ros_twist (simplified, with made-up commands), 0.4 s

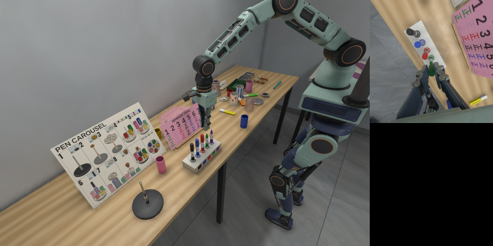R 397 477 951, 0 0 -100, 97 -25 0, 16. Base. Camera -34 1035 1491, 57 -57 -60, -74 -66 -8

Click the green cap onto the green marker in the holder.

twist: {linear: {x: -0.008, y: -0.009, z: -0.047}, angular: {x: 0.00, y: 0.00, z: 0.00}}
gripper: {position: 0.000}
cmd_vel: {linear: {x: 0.000, y: 0.000}, angular: {z: 0.000}}
